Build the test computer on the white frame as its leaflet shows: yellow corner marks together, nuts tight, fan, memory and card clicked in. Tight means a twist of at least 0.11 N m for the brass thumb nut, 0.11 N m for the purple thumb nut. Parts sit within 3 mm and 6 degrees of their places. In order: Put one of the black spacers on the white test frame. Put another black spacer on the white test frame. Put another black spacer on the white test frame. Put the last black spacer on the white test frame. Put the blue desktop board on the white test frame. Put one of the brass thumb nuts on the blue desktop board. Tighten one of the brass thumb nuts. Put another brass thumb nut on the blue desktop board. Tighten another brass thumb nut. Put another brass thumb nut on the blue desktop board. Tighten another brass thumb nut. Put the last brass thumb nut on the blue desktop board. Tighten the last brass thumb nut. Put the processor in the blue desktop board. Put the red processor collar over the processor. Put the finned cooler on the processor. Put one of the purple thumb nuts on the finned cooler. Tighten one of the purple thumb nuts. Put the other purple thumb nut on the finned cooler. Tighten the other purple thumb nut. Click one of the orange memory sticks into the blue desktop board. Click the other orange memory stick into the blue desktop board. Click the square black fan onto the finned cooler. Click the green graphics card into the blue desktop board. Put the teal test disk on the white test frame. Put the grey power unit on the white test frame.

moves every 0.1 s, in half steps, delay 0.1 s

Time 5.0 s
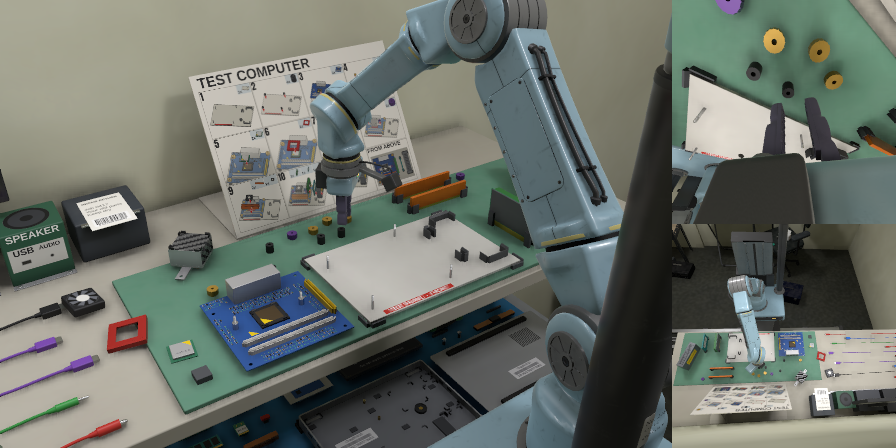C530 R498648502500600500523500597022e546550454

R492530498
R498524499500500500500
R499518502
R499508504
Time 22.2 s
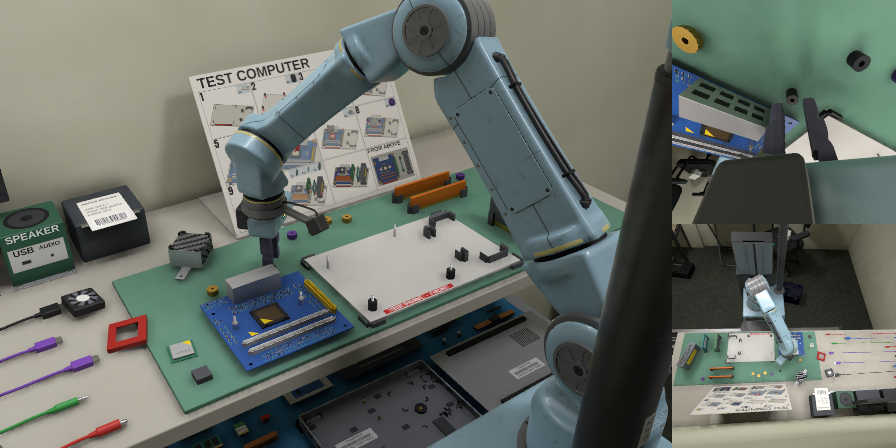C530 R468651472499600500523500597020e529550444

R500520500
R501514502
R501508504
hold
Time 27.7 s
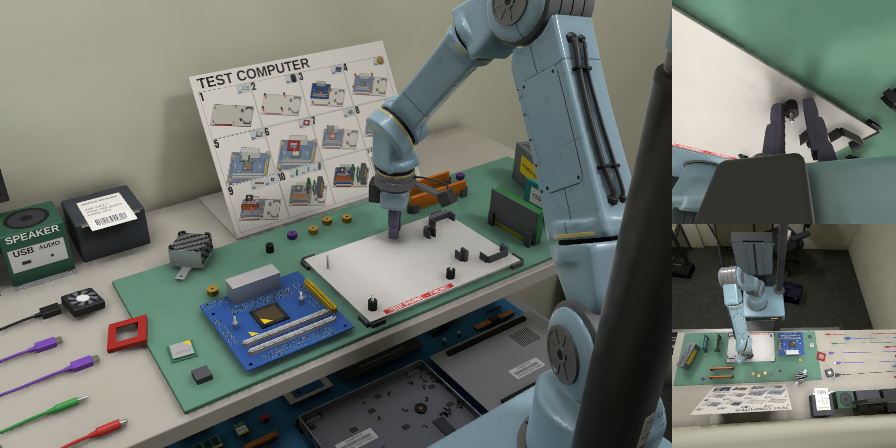C530 R520652497499600500523500597019e559544452

hold
R500492500
R500480500
R501468498e514488485
R494462498
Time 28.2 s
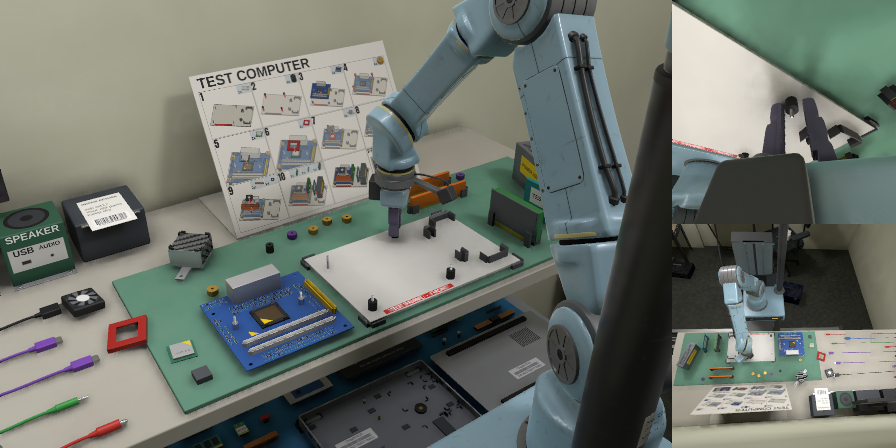C530 R520649497499600500523500597019e560542450

R462466494
R424478489
R398492486
R391500484
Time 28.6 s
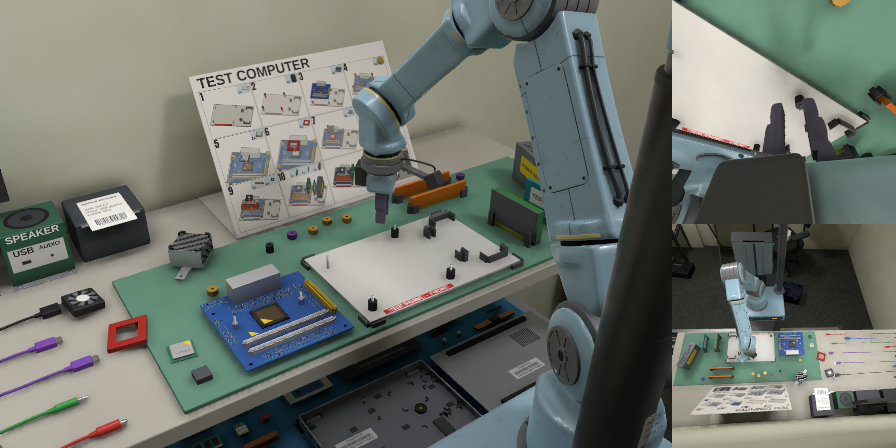C530 R509643496499600500523500597019e553543448

R387504483
R387504483
R387506483
R392508484
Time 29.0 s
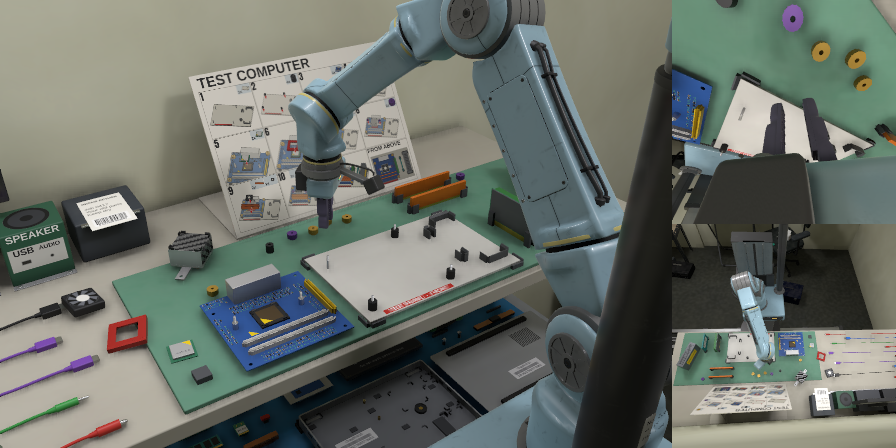C530 R484644492500600500523500597019e538550450

R408514487
R432518491
R464518495
R490514499
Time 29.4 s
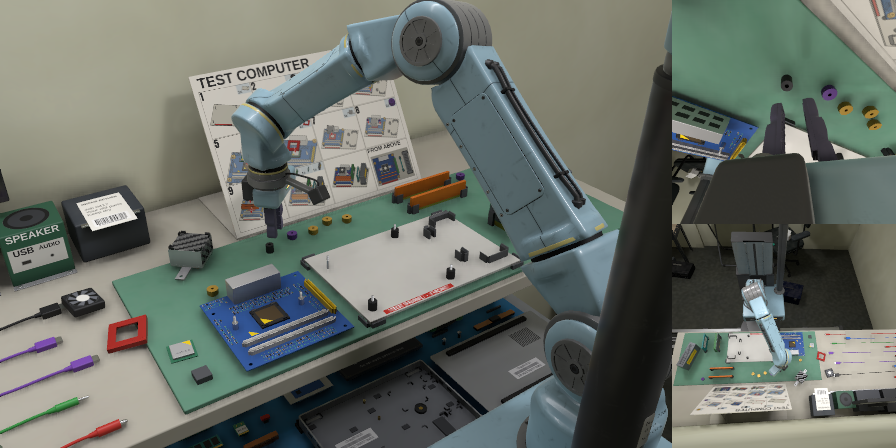C530 R466647489500600500523500597019e528556452

R500508500
R500502500
hold
hold
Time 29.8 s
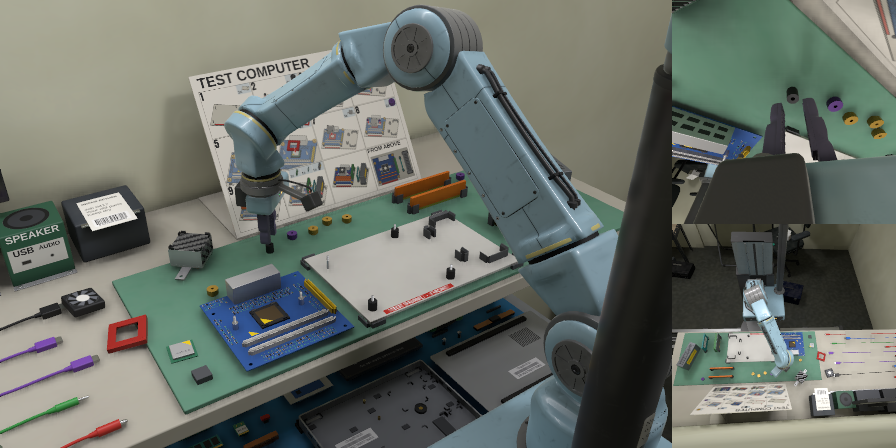C530 R466649489499600500523500597019e528557452

R499510502
R499522502
R499524502
R502520501
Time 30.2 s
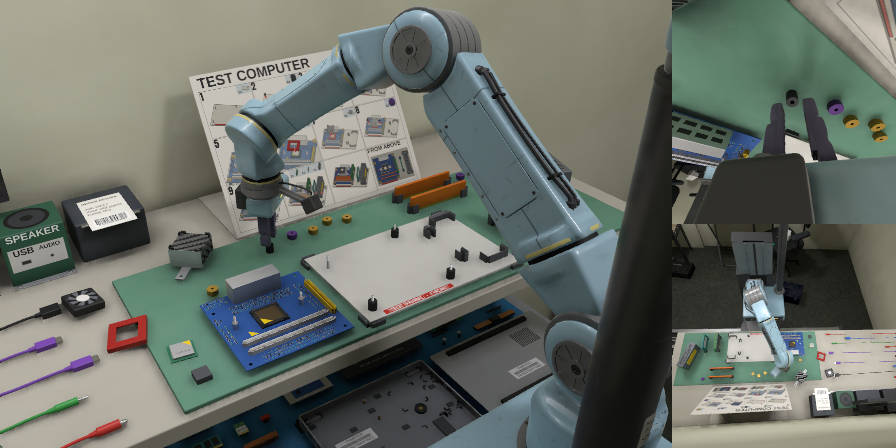C530 R466652489499600500523500597019e527558453

R502516501
R501510502
hold
hold
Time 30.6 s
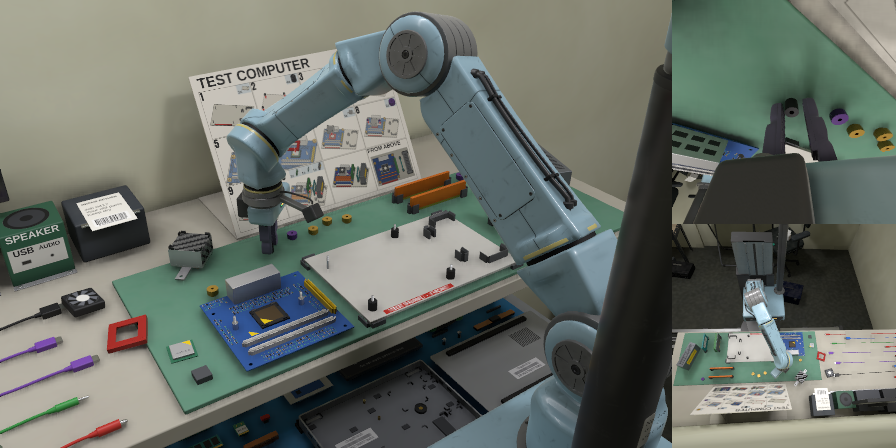C530 R466654490499600500523500597019e526559454

R500500500500500500489
hold
hold
hold
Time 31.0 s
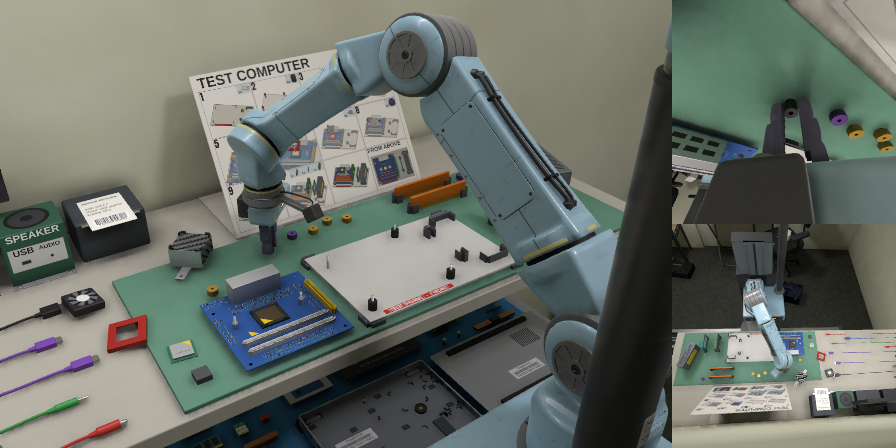C530 R466654490499600500523500597013e526559454

hold
R500500500500500500495
hold
hold
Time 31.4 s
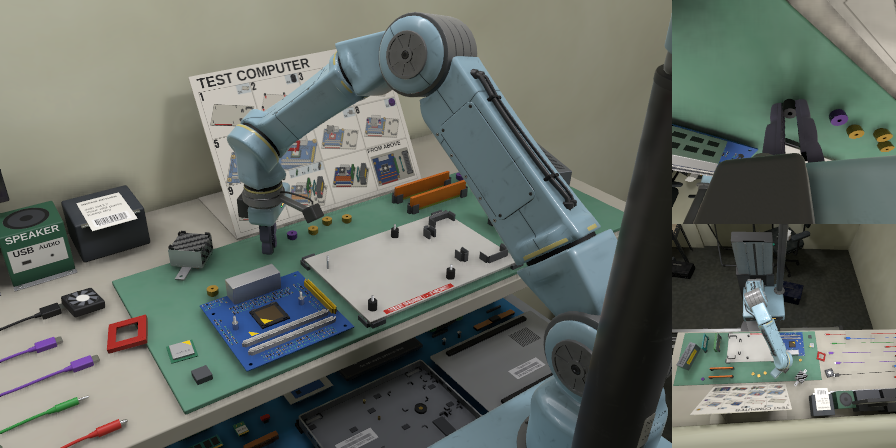C530 R466655490499600500523500597012e526559454

R500488500
R505474497
R530464481
R558460461
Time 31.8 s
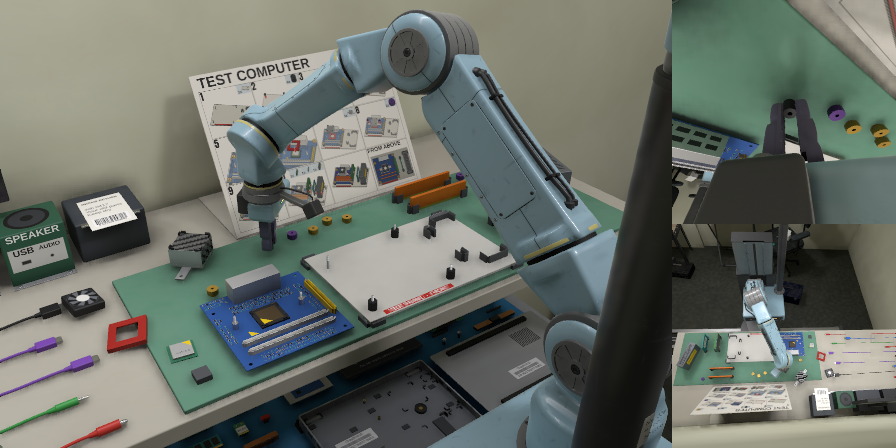C530 R467651489499600500523500597012e529555451

R582460447
R594466442
R584482447
R565498457
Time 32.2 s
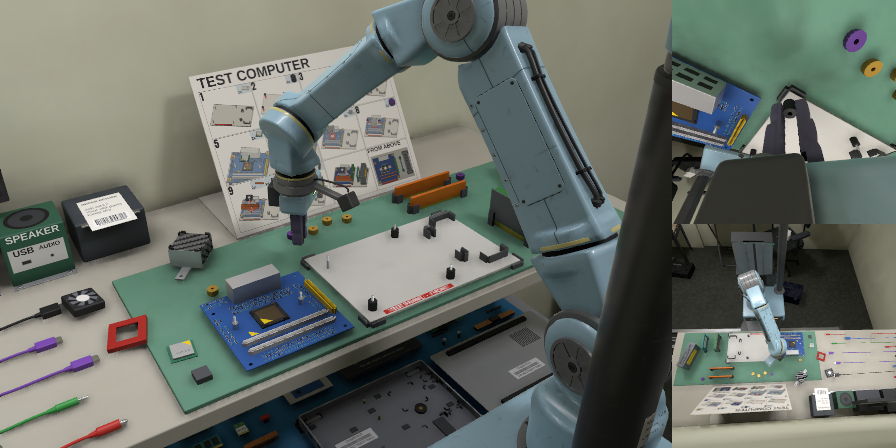C530 R485643478499600501523500597012e543541441

R535508476
R512510493
R500508500
hold
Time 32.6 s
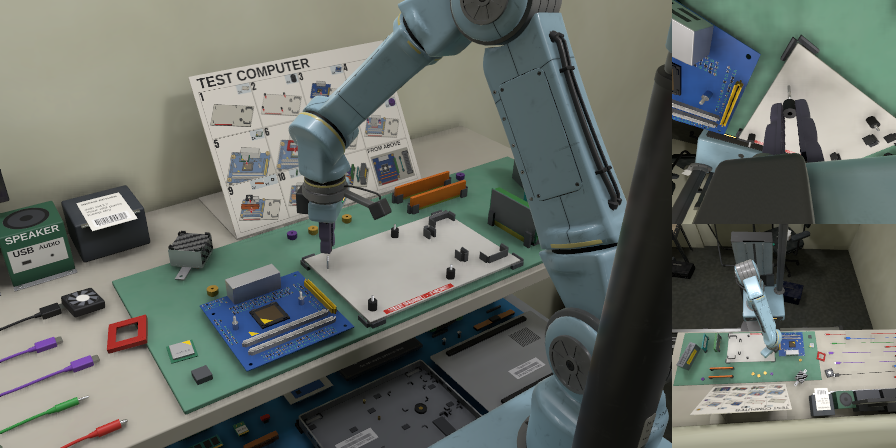C530 R491644473499600500523500597012e545540439

hold
hold
R500502500
R500504500
R499508502
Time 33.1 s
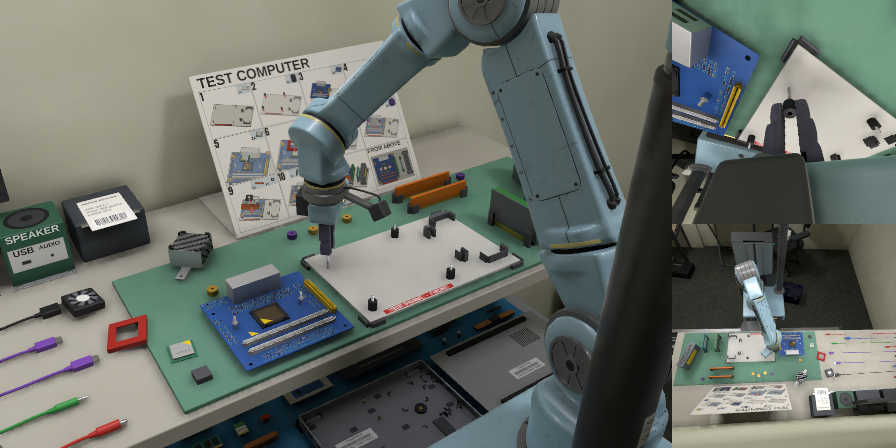C530 R491645473499600500523500597012e545540439

R499510502
R500510500
R500510500
R500510500
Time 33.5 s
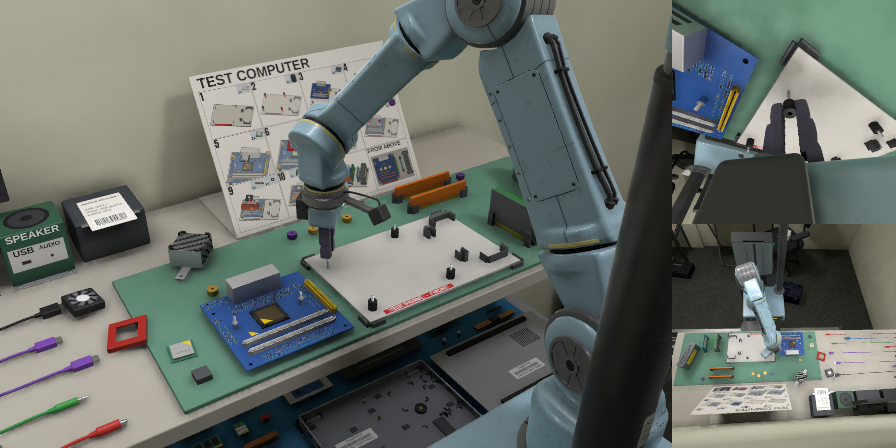C530 R491647473499600500523500597012e544541441

R500510500
R500510500
R500510500
R500510500
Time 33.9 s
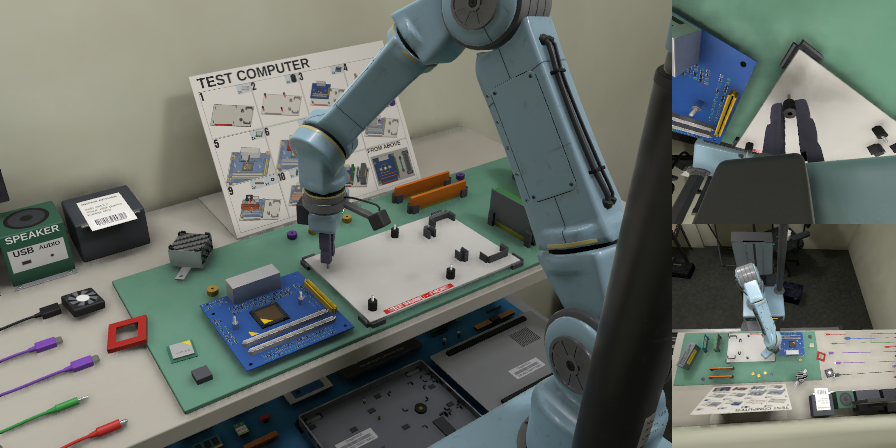C530 R491649473499600500523500597012e543541441

R500510500
R500510500
R500510500
R500510500
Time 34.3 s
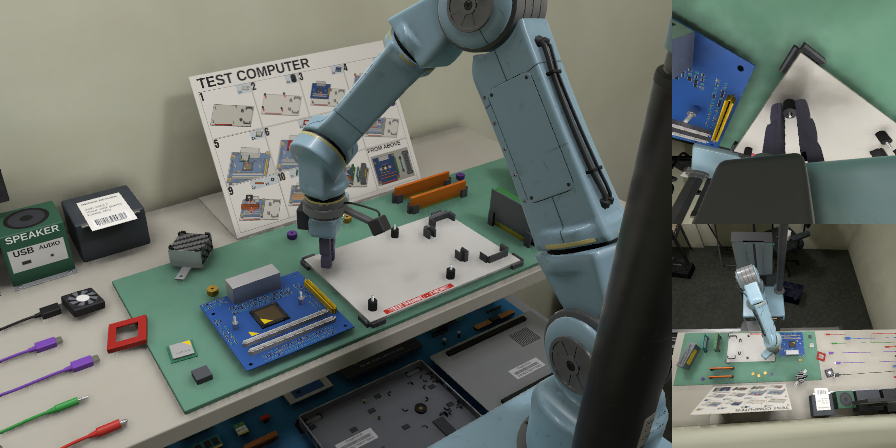C530 R491651473499600500523500597012e542543443

hold
R500502500
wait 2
R500500500500500500510
R500500500500500500507
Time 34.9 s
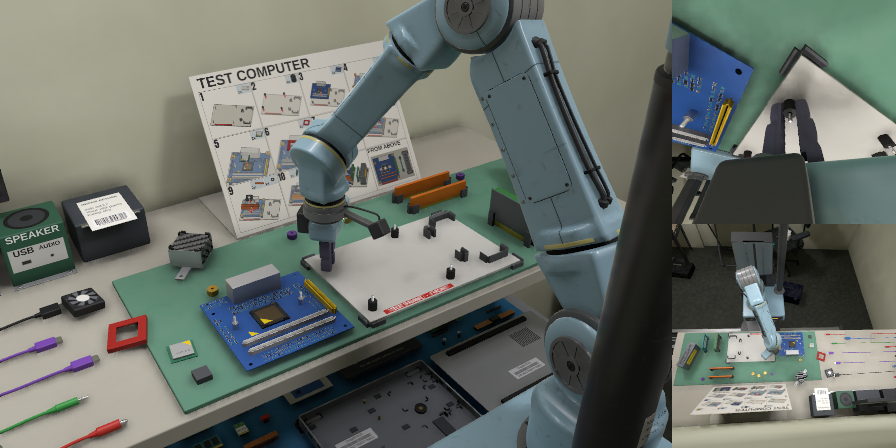C530 R491652473499600500523500597012e542543443

hold
hold
hold
R501500498
R499500496
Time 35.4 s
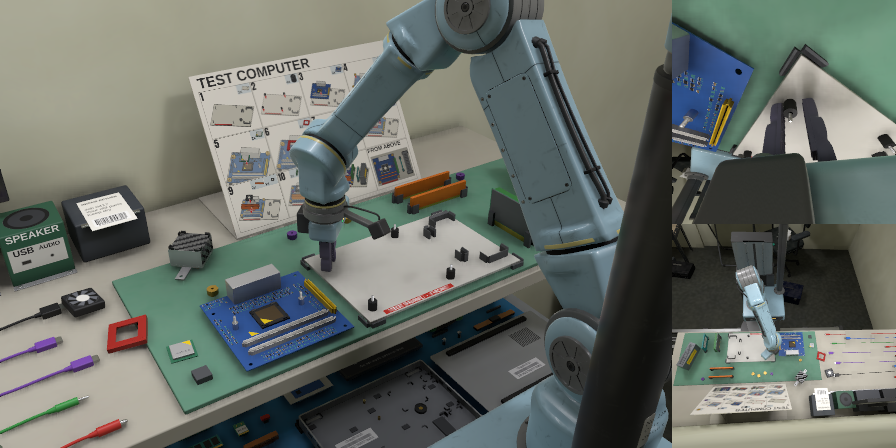C530 R491652473499600500523500597019e542543443

R499500498
hold
hold
R500492500
R500480500
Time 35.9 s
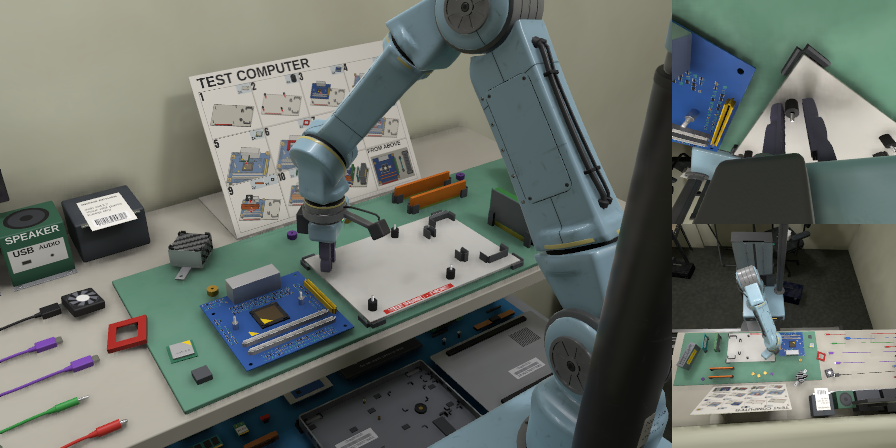C530 R491652473499600500523500597019e542543443

R500466500
R495460497500496500519
R467462477500470500500e504492491
R435466454500442500500
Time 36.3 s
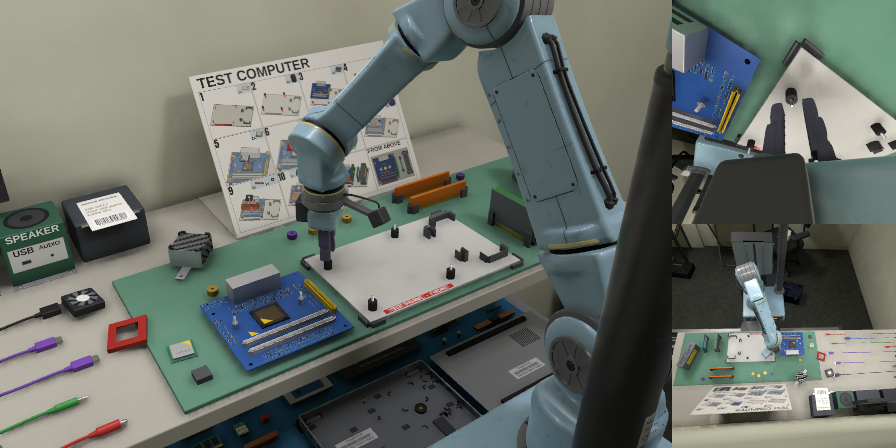C530 R491646473499600500522500598019e544540440

R415474439500426500500
R409484435500424500500
R418496442500430500500
R439506455500448500500
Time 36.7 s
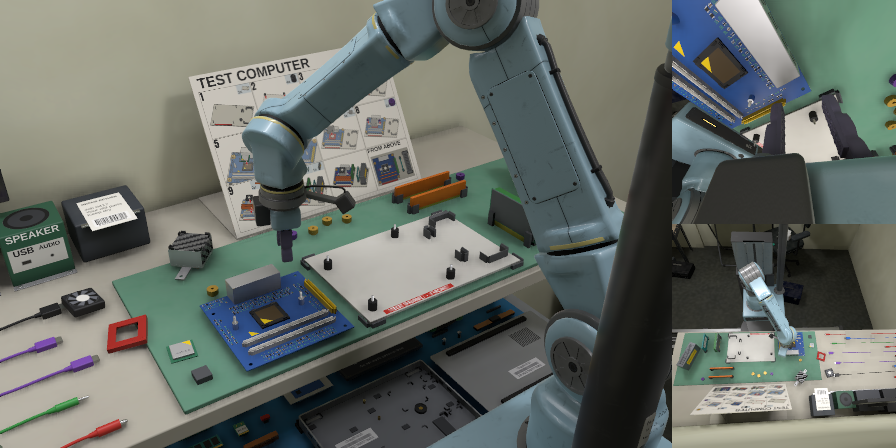C530 R471640459499600500465500594038e536543439

R467512475500472500500
R489512493500490500500
R499508502
hold
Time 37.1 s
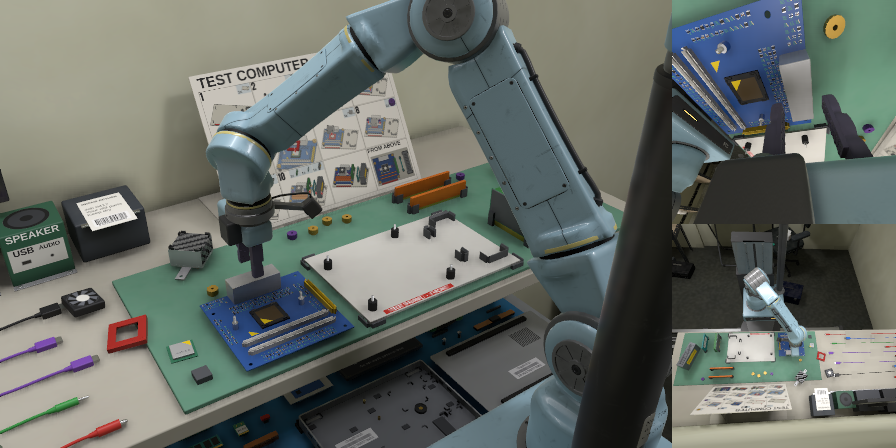C530 R465642454500600500447500585038e533545440

hold
hold
R500510500
R500522500
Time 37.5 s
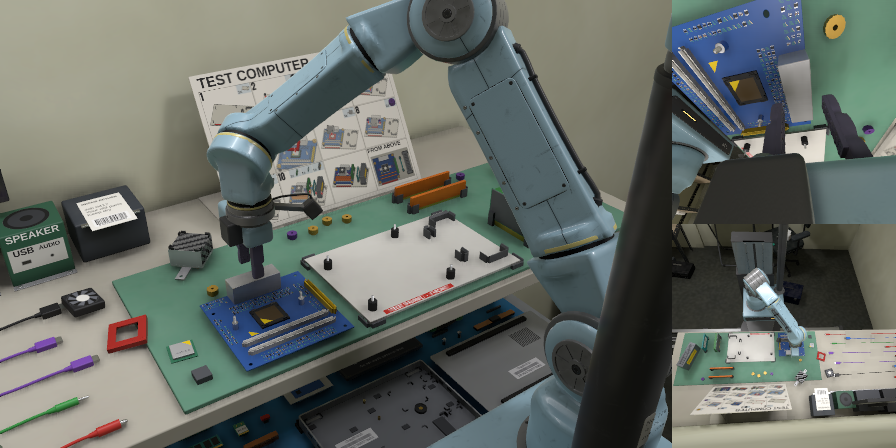C530 R465642454499600500447500585038e533545440

R500528500
R500528500
R500524500
R499520502
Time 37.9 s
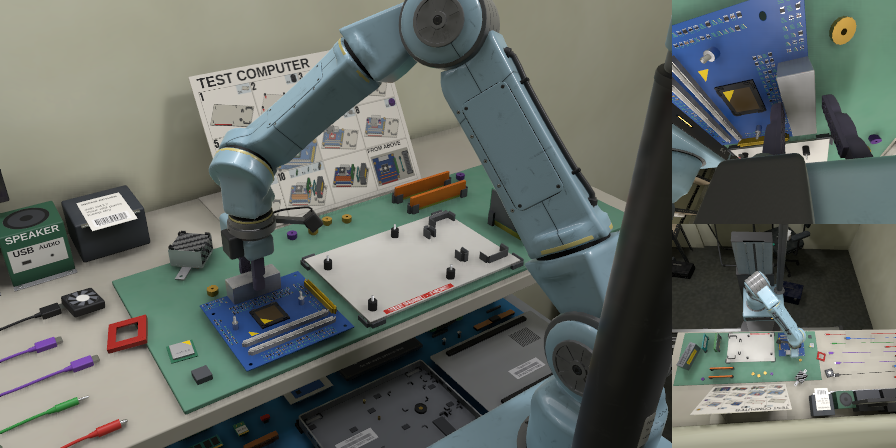C530 R465649454500600500448500585038e530548442

R499512502
R498508501
hold
hold
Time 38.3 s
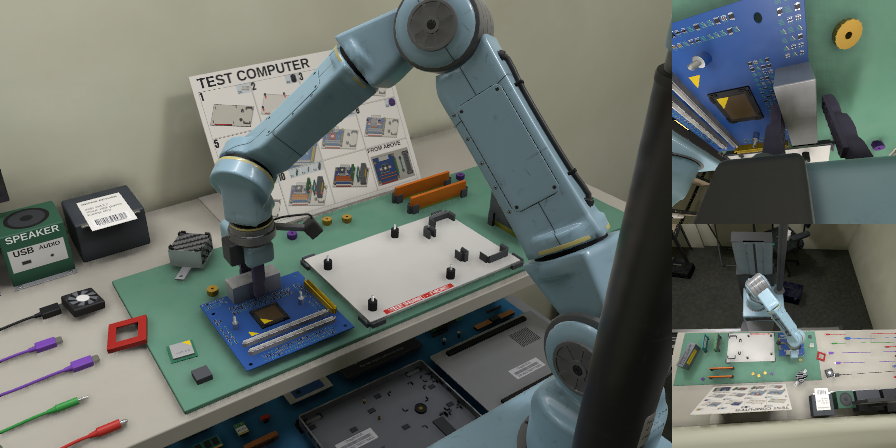C530 R465651455499600500447500585038e529549443

R502500501500502500483
hold
hold
hold
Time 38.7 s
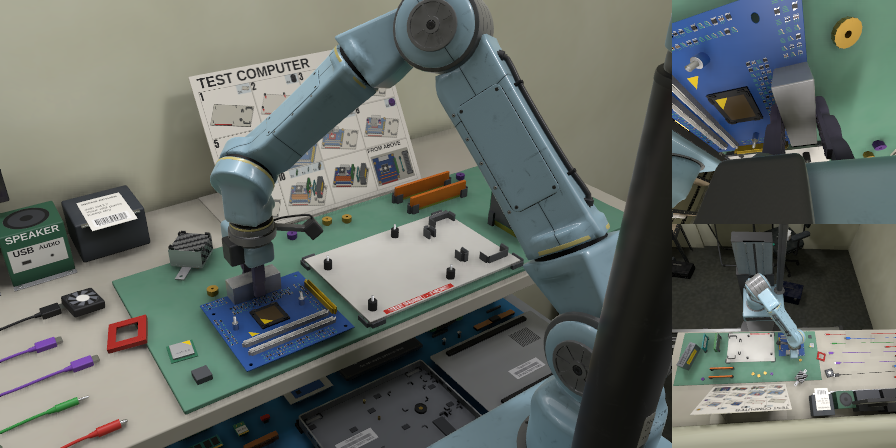C530 R465651455499600500448500586029e529549443

hold
hold
R500500500500498500490
hold
hold
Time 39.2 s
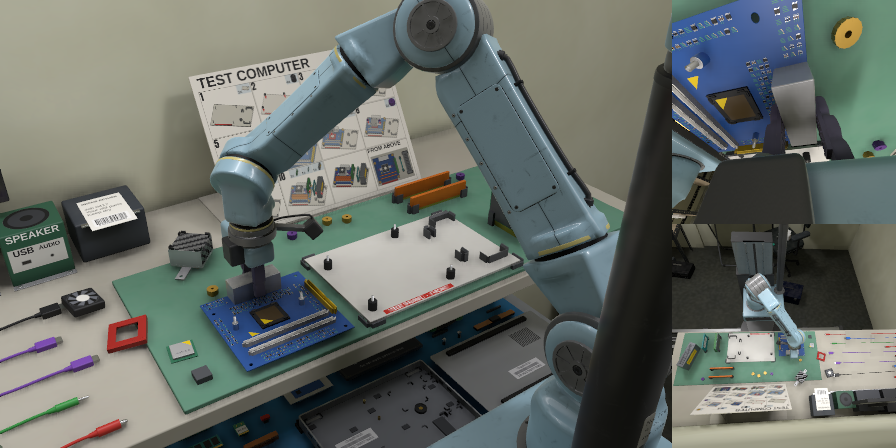C530 R465651455499600500448500585028e529549443

hold
hold
R500490500
R501478502
R517464513
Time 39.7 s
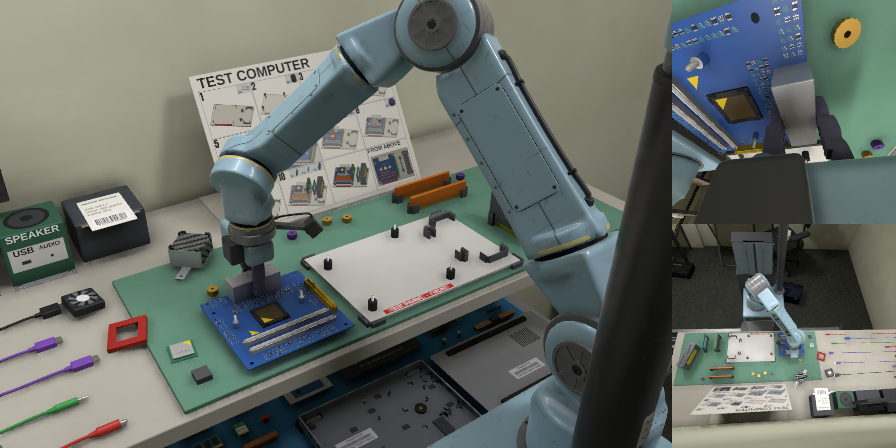C530 R465649455499600500448500585028e530548442

R539456527
R556460539
R566468548
R571480552
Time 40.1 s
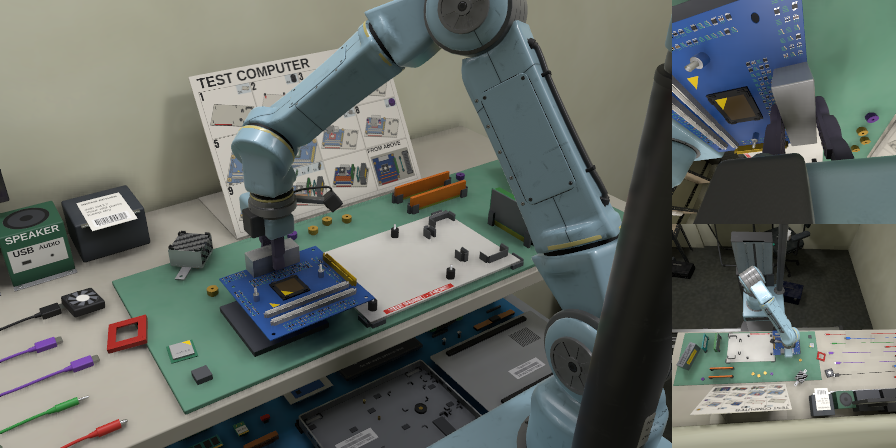C530 R475642462499600500447499585028e538544441

R573488552
R573494552
R573498552
R573500552
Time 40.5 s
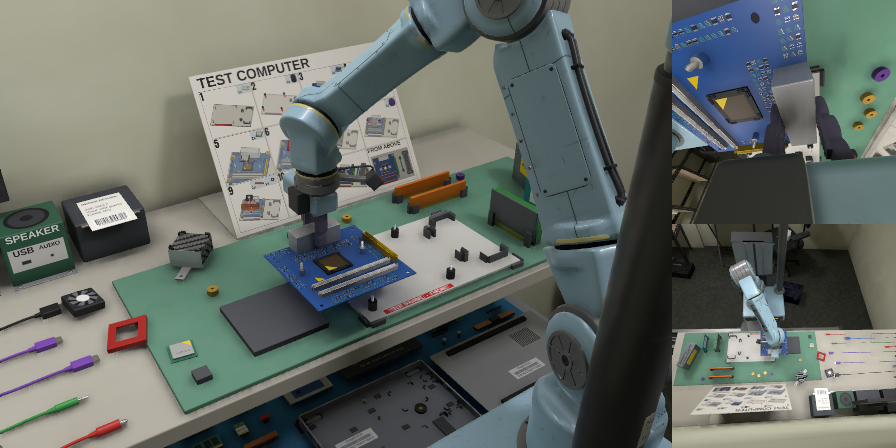C530 R493640475499600500447499585028e552540443

R570502549e546500514
R561506543
R549512533
R528514520
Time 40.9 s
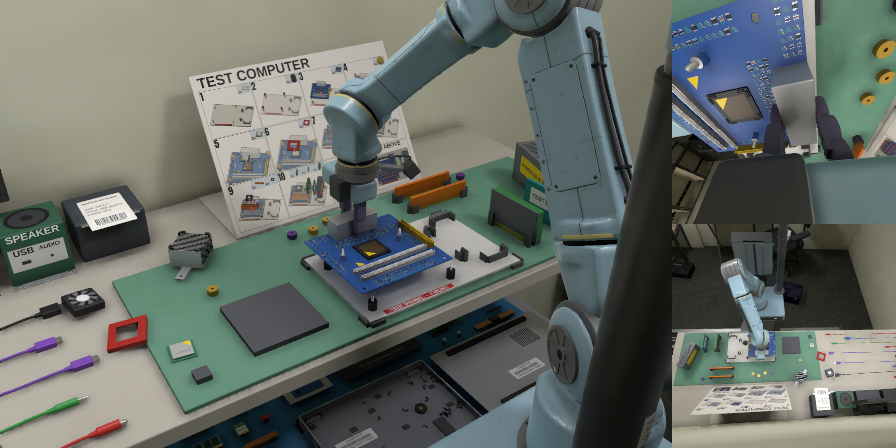C530 R506641484499600500447499585028e560540446

R509512506
R500506500
hold
hold
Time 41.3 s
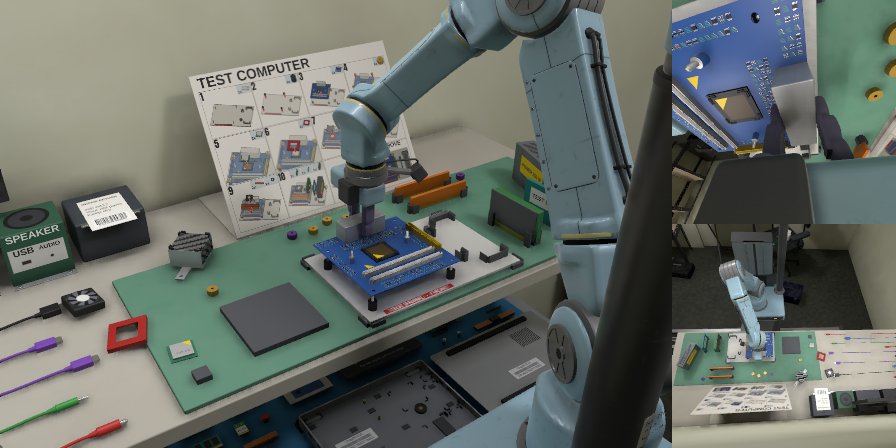C530 R507643485499600500447499585028e560541447

hold
R500502500
R500506500500502500500
R500508500
R500508500
R500510500
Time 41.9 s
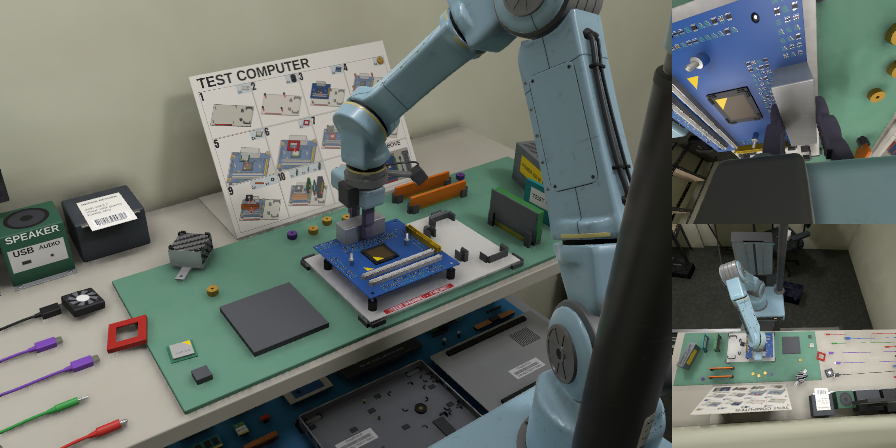C530 R507645485499600500448499586028e559541447

R500510500
R501510498
R501508498
R500504500
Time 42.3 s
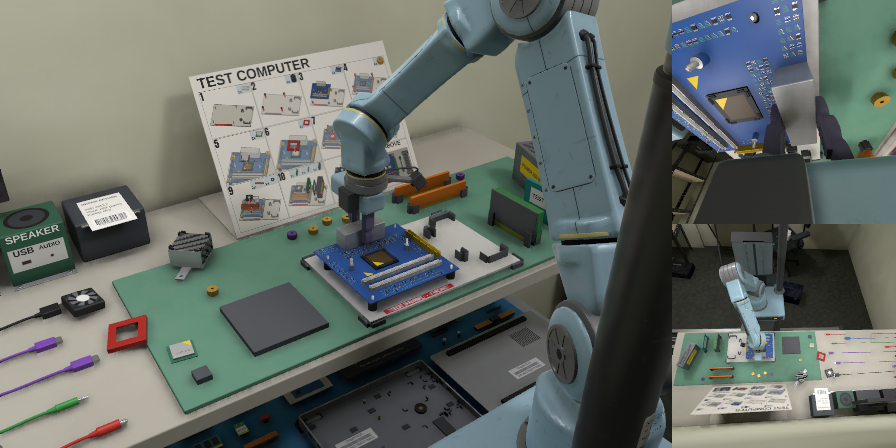C530 R508647485499600500448499586028e559542449

hold
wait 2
R500502500500500500510
R500500500500500500508
R501500498
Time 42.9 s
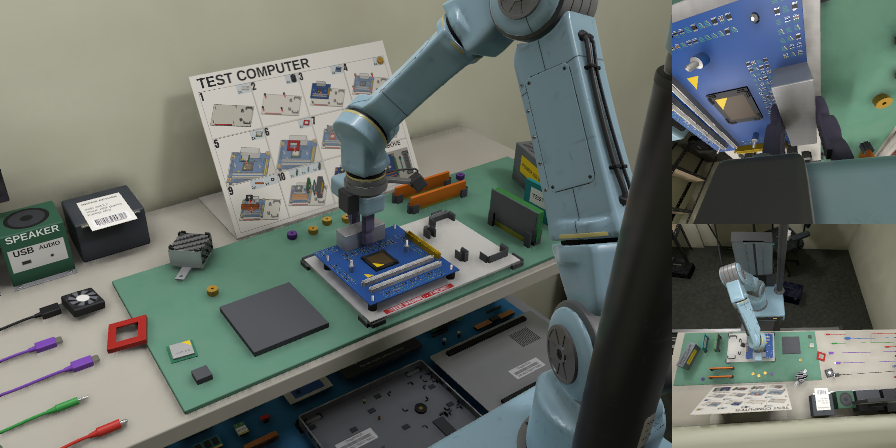C530 R507647485499600500448500586030e559542449

R503500497
hold
hold
hold
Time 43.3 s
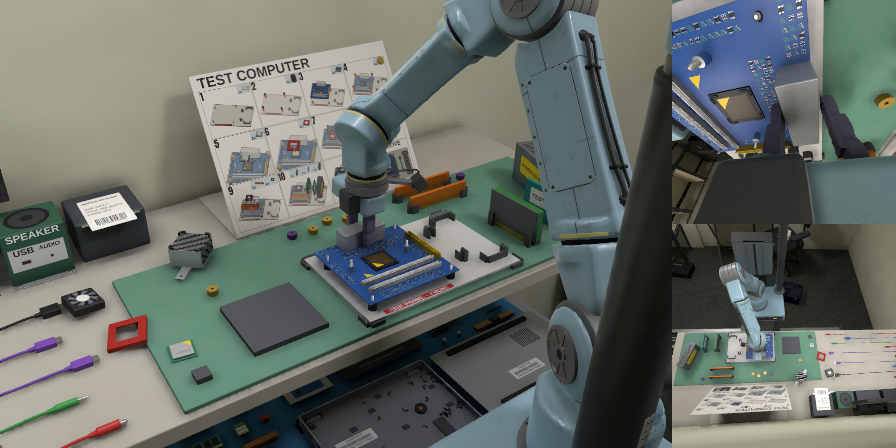C530 R508648485499600500448500586037e559542449

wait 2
R500488500
R500474500
R500458500
R495456505500494500488
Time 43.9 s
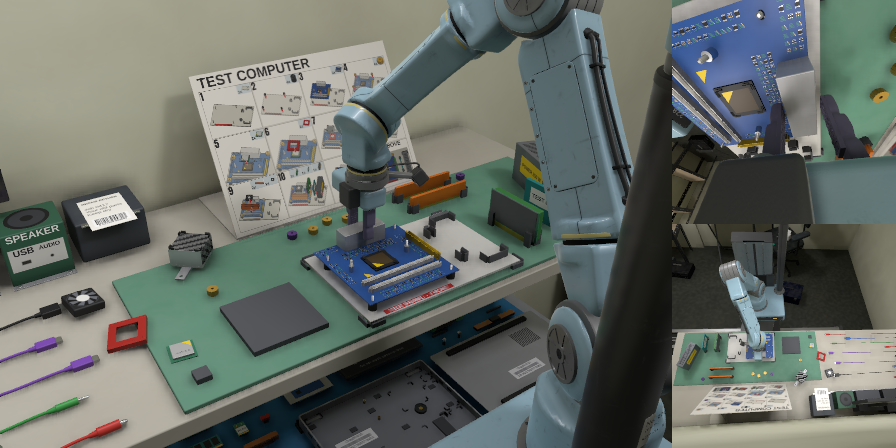C530 R508642485499600500448500586037e560540446

R472470528500470500500
R447494554500444500500
R429518573500426500500
R427530574500420500500
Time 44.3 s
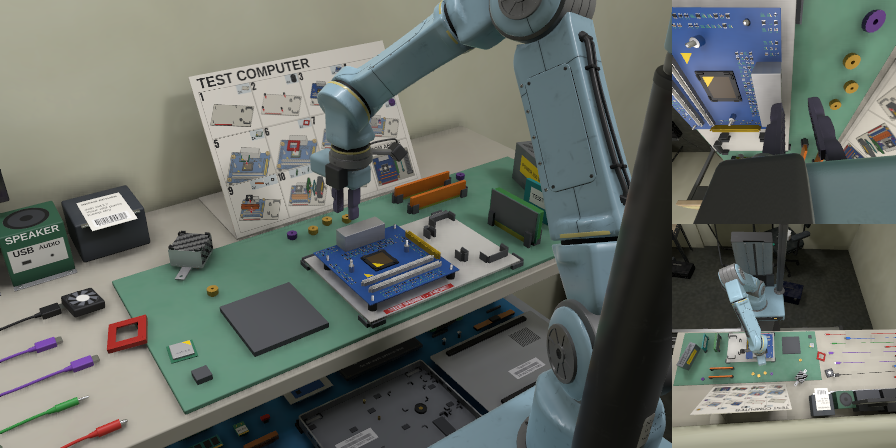C530 R498640495499600500420499560025e557547455

R439538561500432500500
R455538544500448500500
R477528523500470500500
R492518508
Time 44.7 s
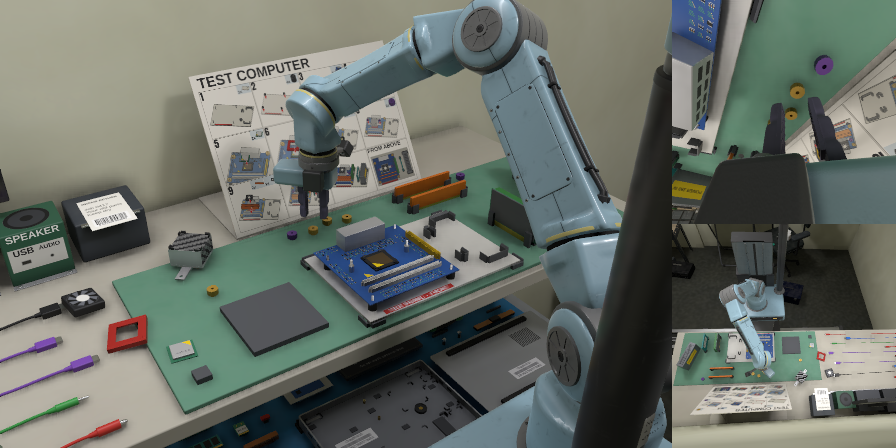C530 R488648505500600499403500524025e550559466

hold
R500502500
hold
hold
R500510500
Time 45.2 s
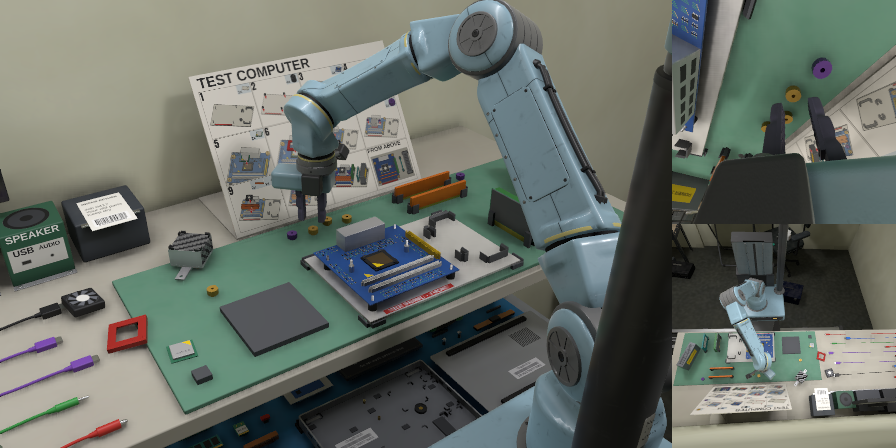C530 R487648505499600500403500524025e550560466

R500520500
R500524500
R498522501
R498514501
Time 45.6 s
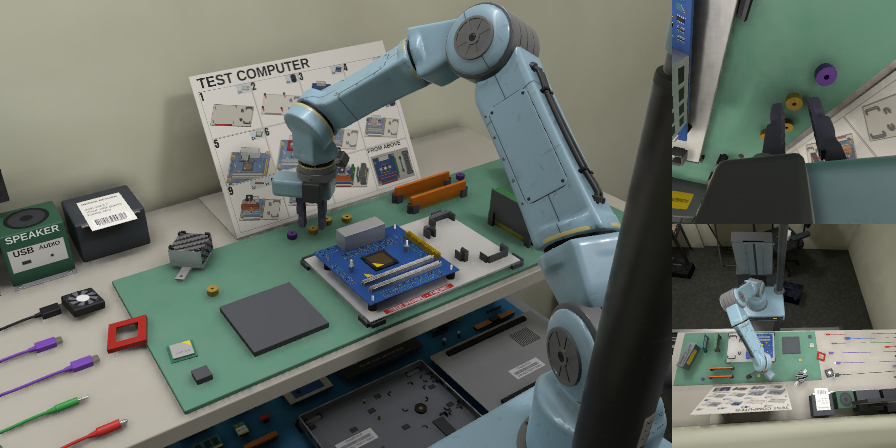C530 R487653505500600499403500524025e549562468

R498508501
hold
hold
R500500500500498500486
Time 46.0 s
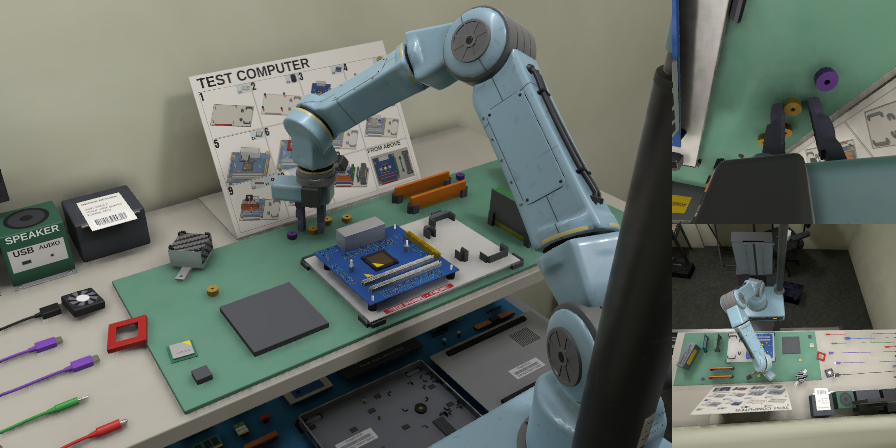C530 R487654505499600500403500524025e549563468

hold
hold
hold
hold
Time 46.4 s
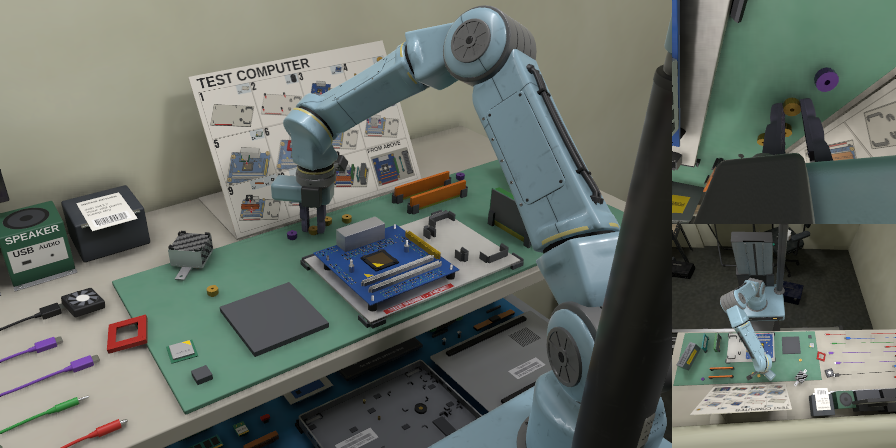C530 R487654505499600500403500523017e549563468

hold
R500500500500502500490
hold
hold
hold
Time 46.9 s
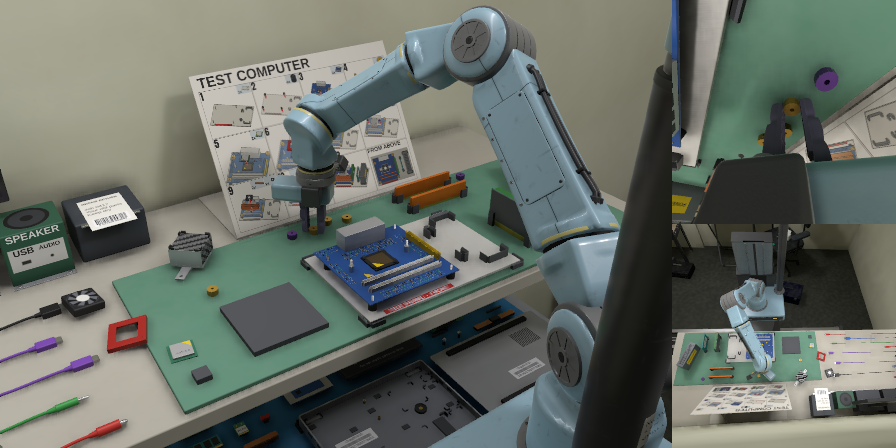C530 R487654505499600500403500524016e549563468

hold
R500488500
R501476496500496500500
R504460478500480500500
R509450457500462500500
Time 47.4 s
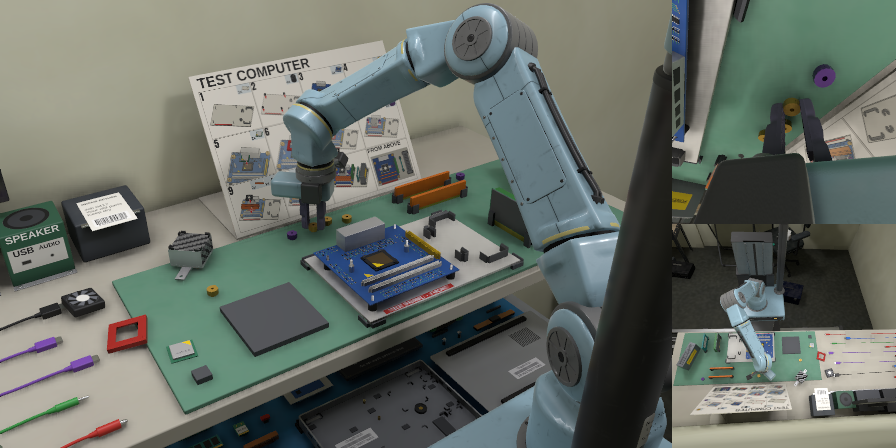C530 R487652505499600500403499523016e549561467

R514444438500448500500
R518448424500442500500
R520468414500440500500e538458464
R521490412498440499500
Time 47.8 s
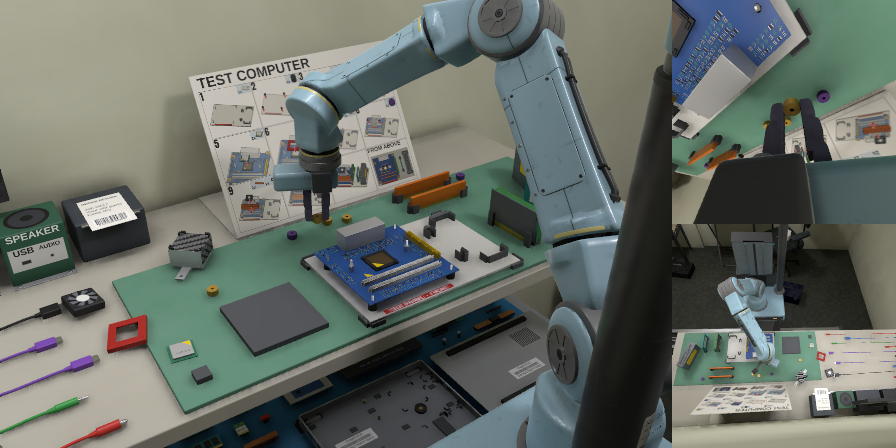C530 R490639490499600500402499481016e558549458

R517514428498448499500
R509530451500462500500
R504528476500480500500
R502518492
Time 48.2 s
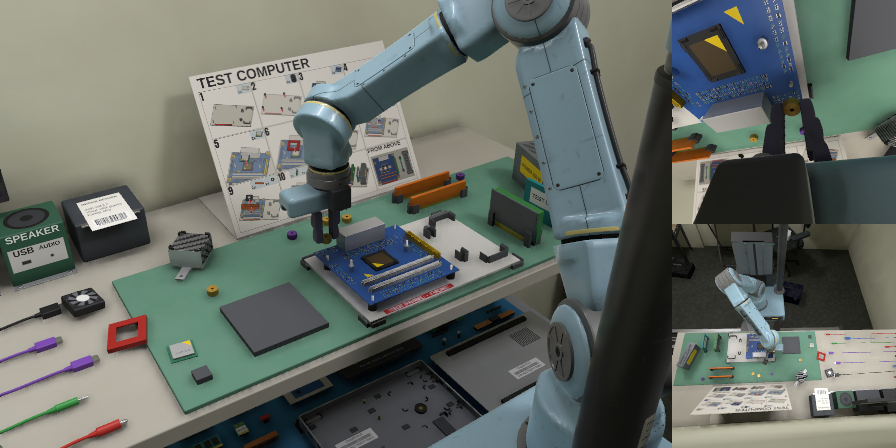C530 R493642476499600500414499448016e560547456

R501508498498500499500
R500504500
hold
hold
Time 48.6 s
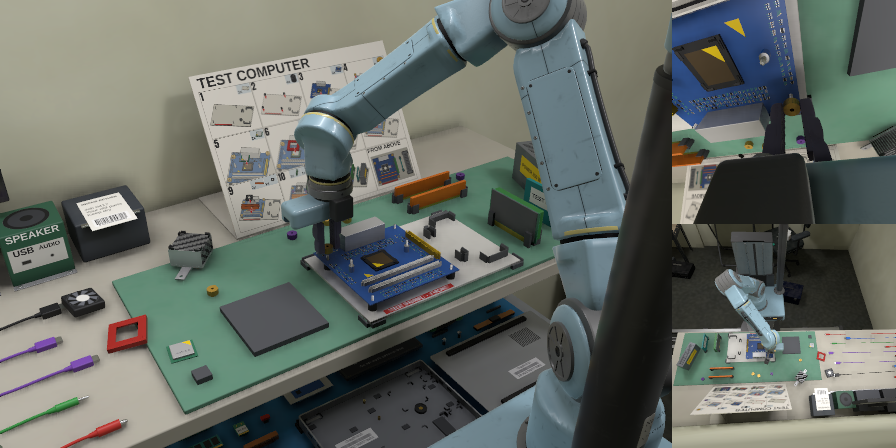C530 R493644476499600499415499448016e560548457

hold
R499502502
R499506502
R500508500
R500510500
R500510500
